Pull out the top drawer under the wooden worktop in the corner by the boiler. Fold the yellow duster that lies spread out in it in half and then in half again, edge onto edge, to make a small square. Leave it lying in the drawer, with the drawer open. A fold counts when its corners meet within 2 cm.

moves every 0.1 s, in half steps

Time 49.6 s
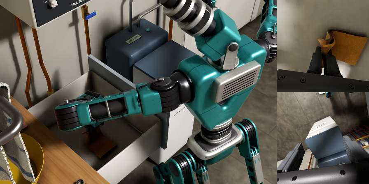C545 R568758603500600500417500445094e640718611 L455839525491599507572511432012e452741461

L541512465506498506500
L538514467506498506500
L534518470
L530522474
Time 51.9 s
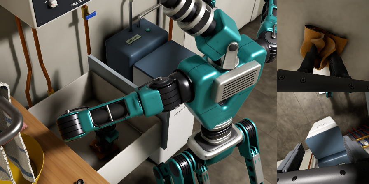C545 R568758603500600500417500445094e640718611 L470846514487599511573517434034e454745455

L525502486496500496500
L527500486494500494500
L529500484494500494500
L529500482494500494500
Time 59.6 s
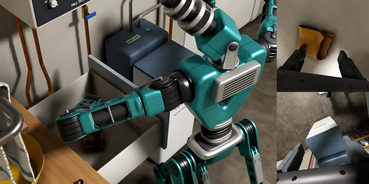C545 R568758603500600500417500445094e640718611 L461835517498600506530506405075e455740451

L505504546496500500503
L502502534
L500500522
L501500510
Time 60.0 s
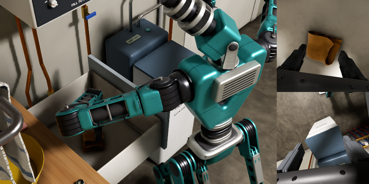C545 R568758603500600500417500445094e640718611 L461835524498600504530505405078e453743459

hold
hold
L498510496502500500503
L495518492504500500507
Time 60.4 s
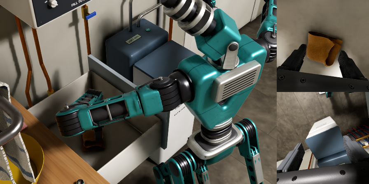C545 R568758603500600500417500445094e640718611 L461836524498600505530506405078e453744459

L493528487506500500500
L493532487508500503500
L495532492508500503500
L496528496
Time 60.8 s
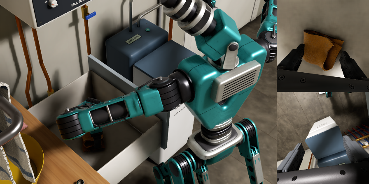C545 R568758603500600500417500445094e640718611 L459844522497599511530511405085e454745457

L498524498502500500500
L500520500502500502497
L500510504
L498504506502500500508
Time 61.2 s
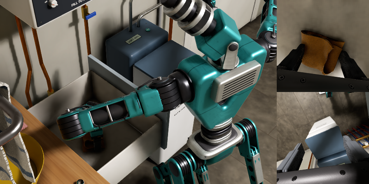C545 R568758603500600500417500445094e640718611 L459847522496599512530513405082e454747458

L497502508
L498502506502500500497
L498502504504500502500
L500502502506500502500
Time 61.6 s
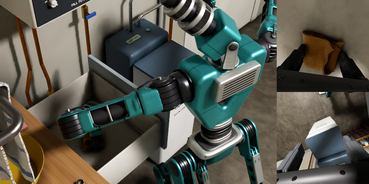C545 R568758603500600500417500445094e640718611 L459848523495599514530515406080e454747458

L502502500506500500497
L500502500504500500500
L500502500504500502497
hold
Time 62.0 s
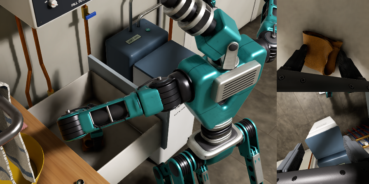C545 R568758603500600500417500445094e640718611 L459848523494598518529519406074e454747457

L500500500500500500500
hold
hold
L500502496502500500497
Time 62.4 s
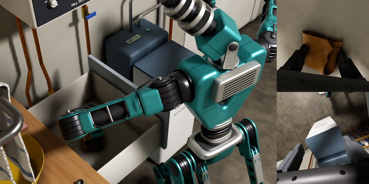C545 R568758603500600500417500445094e640718611 L459848523494598517529518406074e454747457

L500502494504500502496
L503500492506500502500
L503500490508500503497
L503502492506500502500
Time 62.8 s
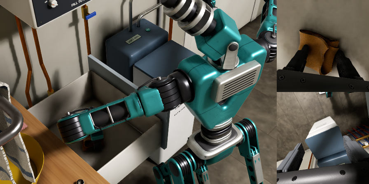C545 R568758603500600500417500445094e640718611 L459848521492597522529523407067e455746454

L502500494504500500497
L502500496504500500500
L500500498502500500497
hold
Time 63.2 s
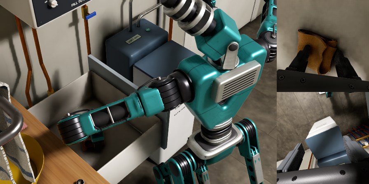C545 R568758603500600500417500445094e640718611 L460848520492597524529525408061e455746453

L498500500500500500497
L500500500
L500500500500500500497
L500500500498500500504
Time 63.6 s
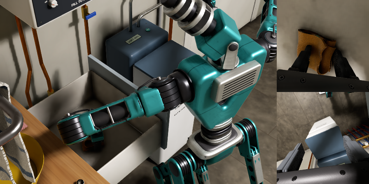C545 R568758603500600500417500445094e640718611 L460848520493597524529525408055e455746453

L500500496496500500500
L502500494494500498516
L505498492492500497500
L503498492492500497500
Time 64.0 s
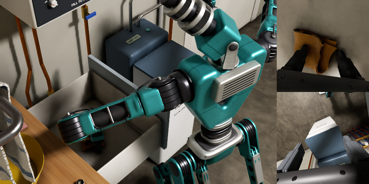C545 R568758603500600500417500445094e640718611 L460847519494598519529520406071e455746453

L502500496494500498500
L500498498
L502488500498500500500
L504478498496500500497
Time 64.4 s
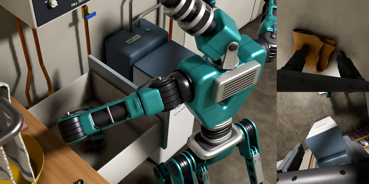C545 R568758603500600500417500445094e640718611 L460846519495598517529517406071e455745453

L510472495494500498496
L517470491492500497500
L519478489492500497497
L519486487492500497500
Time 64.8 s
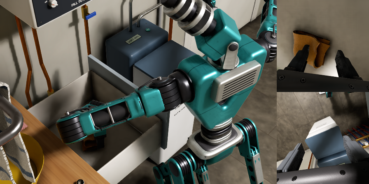C545 R568758603500600500417500445094e640718611 L464841517496599511530512405064e455743452

L513494491494500498497
hold
L500502500500500500497
L500500500
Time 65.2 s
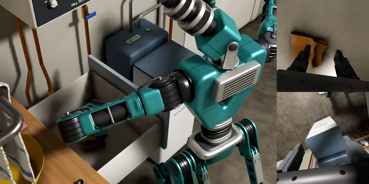C545 R568758603500600500417500445094e640718611 L465840516497600509530509405058e455743452

L500500502
L495502510496500500500e493498518
L491502521494500498500
L486502535490500497500
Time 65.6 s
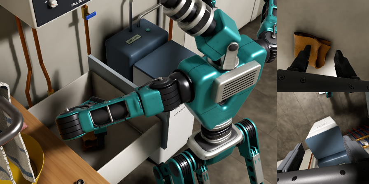C545 R568758603500600500417500445094e640718611 L464840518498600507530507405058e454743455

L483502541486500497503
L481502547486500495500
L479504547488500495503
L481506541486500495500
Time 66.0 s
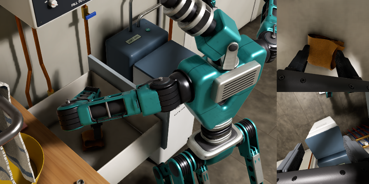C545 R568758603500600500417500445094e640718611 L459841529502600495530495405062e452747468

L488510531486500497503
L493518518488500497500
L498524504490500497500
L502524494494500498500
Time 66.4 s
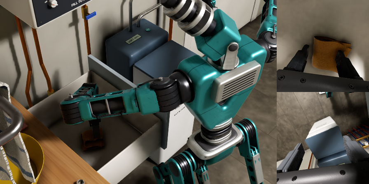C545 R568758603500600500417500445094e640718611 L458845532504599486529485406065e452751477

L503520492
L502518494498500500500
L500514494
L500508496
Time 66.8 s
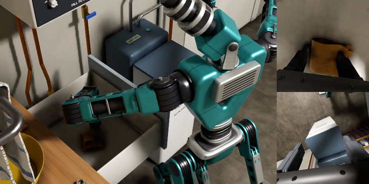C545 R568758603500600500417500445094e640718611 L458848531504599485529484406065e453753478

hold
hold
L502502494498500500497
L503500490496500500500
L503500488496500498500
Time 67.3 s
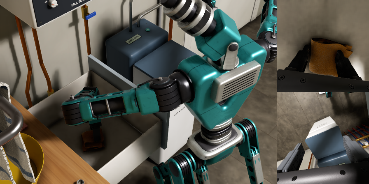C545 R568758603500600500417500445094e640718611 L459849530504598483529483406062e453753478

L503502490498500498497
L502502494498500500500
L500500498498500500497
L500500500500500500500
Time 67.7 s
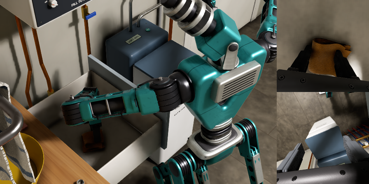C545 R568758603500600500417500445094e640718611 L459849528505598481529481406056e453753478

L500500502502500500497
hold
L500502500500500500497
hold
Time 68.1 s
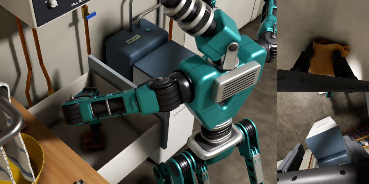C545 R568758603500600500417500445094e640718611 L459849528505598482529481406051e453753478

L500500500504500502497
L500498500510500503500
L500498500514500503497
L500498500514500505500
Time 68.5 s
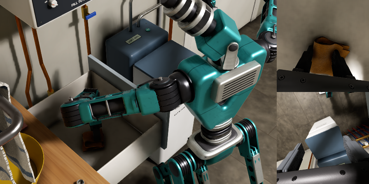C545 R568758603500600500417500445094e640718611 L459848528504599486530486406045e453752474

L500498500512500505500
L500498500510500503500
L500500502508500501500
hold
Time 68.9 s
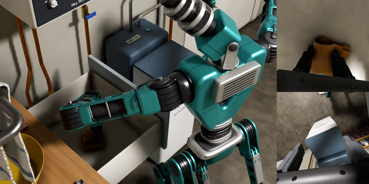C545 R568758603500600500417500445094e640718611 L459848528501600495530495405045e453751470

L500500502500500500500
hold
hold
L500502500
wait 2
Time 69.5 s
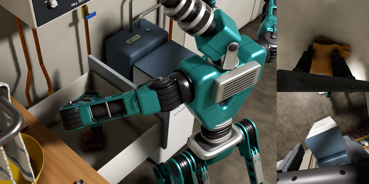C545 R568758603500600500417500445094e640718611 L459848528501600495530495405045e453751471

L500498500496500500500
L500494500492500497505
L500486500494500498500
L500476500496500500512
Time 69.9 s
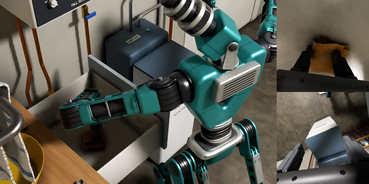C545 R568758603500600500417500445094e640718611 L459845528502600491530491405054e453751472

L500466498502500500500
L500460498508500503503e496472474
L500466498510500503500
L500474498508500503500
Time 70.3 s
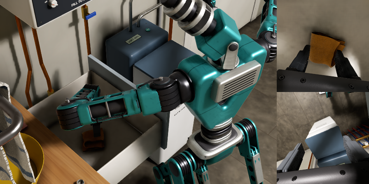C545 R568758603500600500417500445094e640718611 L459837528501600496530496405060e452746467

L500486498
hold
hold
L504498494500500500504
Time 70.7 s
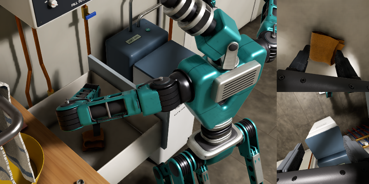C545 R568758603500600500417500445094e640718611 L460836528500600497530497405060e452745466

L511494485500500500513
L518488471502500500500
L525486462502500500519
L529484456502500500500
